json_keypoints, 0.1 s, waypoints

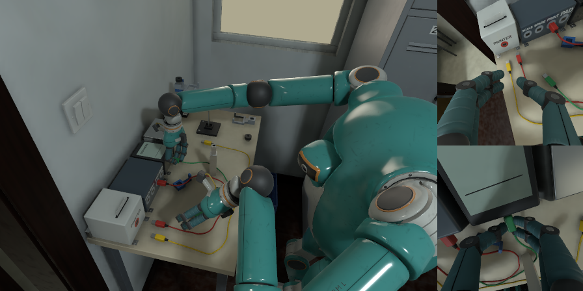R 584 -74 49, -1 -4 -100, -24 -97 4, 7, tips 0 -11 144, 12 12 146, -12 14 146. L 452 195 125, 67 2 -74, -29 -91 -28, 20, tips 0 19 146, 12 -18 147, -12 -18 147. Base. Camera 300 606 745, 15 -74 -65, -97 -23 4
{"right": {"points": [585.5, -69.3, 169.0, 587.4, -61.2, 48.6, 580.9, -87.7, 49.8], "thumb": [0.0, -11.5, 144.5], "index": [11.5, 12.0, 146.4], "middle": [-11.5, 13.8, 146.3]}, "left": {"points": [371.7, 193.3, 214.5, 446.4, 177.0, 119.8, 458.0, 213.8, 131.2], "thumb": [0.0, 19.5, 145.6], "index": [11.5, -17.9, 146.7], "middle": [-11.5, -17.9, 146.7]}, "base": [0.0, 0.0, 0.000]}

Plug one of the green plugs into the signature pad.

{"right": {"points": [588.3, -70.7, 169.1, 590.1, -66.2, 48.8, 585.3, -85.6, 49.7], "thumb": [0.0, 20.3, 123.6], "index": [11.5, -14.0, 132.4], "middle": [-11.5, -13.2, 132.3]}, "left": {"points": [370.5, 193.9, 212.7, 446.3, 177.4, 118.9, 457.8, 214.4, 130.5], "thumb": [0.0, 19.0, 146.0], "index": [11.5, -17.8, 146.5], "middle": [-11.5, -17.8, 146.5]}, "base": [0.4, 0.4, 0.001]}
